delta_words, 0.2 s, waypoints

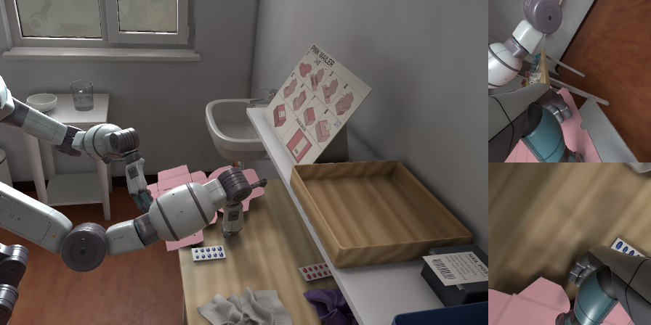R 18 903 1161, -20 49 85, 11 87 -47, 66, tips 22 15 153, 30 101 154, 6 101 154. L -269 962 1252, 43 90 9, -23 1 97, 71, tips 21 -13 153, 30 -103 155, 5 -104 154. Base. Camera 1746, 4 51 86, 100 -8 0

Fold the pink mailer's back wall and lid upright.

R left 14 up 2 away 66 tipaway 0t500500500i500500500 L up 2 tipaway 0 close 1t500500500i500500500m500500500 B500500500
